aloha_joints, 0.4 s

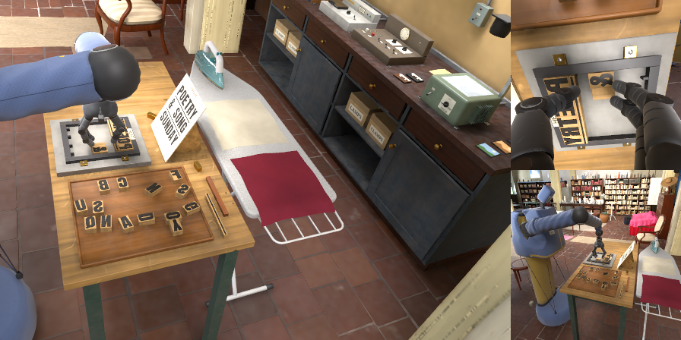R joints 107 13 -109 114 -70 9 18, 616 82 939, 0 0 -100, -99 15 0, 53, tips 0 -39 177, 15 37 178, -15 37 178. Torso joints 679. Base. Camera 507 -1172 1917, 40 65 -64, 91 -38 18
[1.872, 0.222, -1.899, 1.988, -1.217, 0.159, 0.321, 0.35, 0.000, -0.039, 0.177, 0.015, 0.037, 0.178, -0.015, 0.037, 0.178, 0.679, 0.000, 0.000, 0.000]

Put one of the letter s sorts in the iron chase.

[1.879, 0.340, -1.944, 1.911, -1.224, 0.180, 0.764, 0.35, 0.000, -0.038, 0.177, 0.015, 0.037, 0.178, -0.015, 0.038, 0.178, 0.678, 0.000, 0.000, 0.000]
